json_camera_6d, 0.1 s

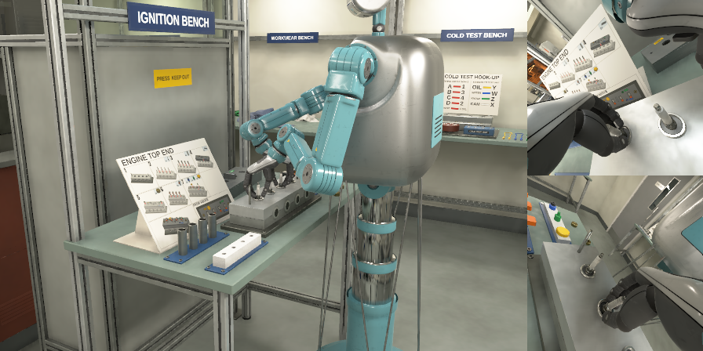R 62 25 1771, 0 97 26, 100 0 -1, 15, tips 15 31 124, 24 61 125, 6 61 126. L -17 60 1631, 0 97 25, 100 1 -4, 16, tips 15 -31 124, 24 -63 125, 6 -62 125. Base. Camera 572, 0 -97 -25
{"right": {"position": [0.062, 0.025, 1.771], "rotation": [0.006, -0.259, 0.966, 1.000, 0.002, -0.006], "gripper": 0.015, "thumb": [0.015, 0.031, 0.124], "index": [0.024, 0.061, 0.125], "middle": [0.006, 0.061, 0.126]}, "left": {"position": [-0.017, 0.060, 1.631], "rotation": [0.044, -0.248, 0.968, 0.999, 0.013, -0.042], "gripper": 0.016, "thumb": [0.015, -0.031, 0.124], "index": [0.024, -0.063, 0.125], "middle": [0.006, -0.062, 0.125]}, "base": [0.000, 0.000, 0.000]}

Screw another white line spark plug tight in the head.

{"right": {"position": [0.062, 0.025, 1.771], "rotation": [0.007, -0.259, 0.966, 1.000, 0.002, -0.006], "gripper": 0.006, "thumb": [0.015, 0.035, 0.124], "index": [0.024, 0.056, 0.125], "middle": [0.006, 0.055, 0.126]}, "left": {"position": [-0.017, 0.060, 1.631], "rotation": [0.044, -0.248, 0.968, 0.999, 0.012, -0.042], "gripper": 0.009, "thumb": [0.015, -0.035, 0.124], "index": [0.024, -0.060, 0.125], "middle": [0.006, -0.058, 0.125]}, "base": [0.000, 0.000, 0.000]}
